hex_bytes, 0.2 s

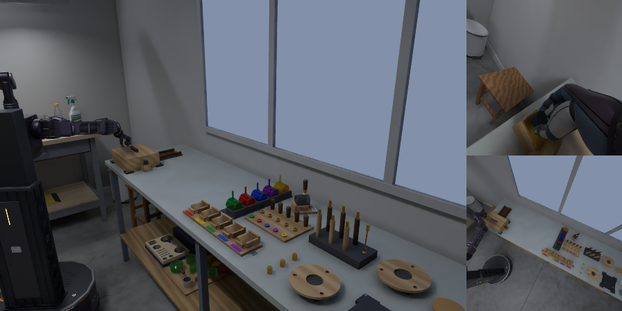R -768 660 2257, 0 100 0, 54 0 84, 11, tips 8 22 105, 16 55 105, 6 37 59, -8 35 52, -18 34 47. Base. Camera 732, -1 31 95, 100 2 0

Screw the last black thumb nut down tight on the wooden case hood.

800800800800800800FFF80C8017FA7F880580C800800800800800800800800800800800800
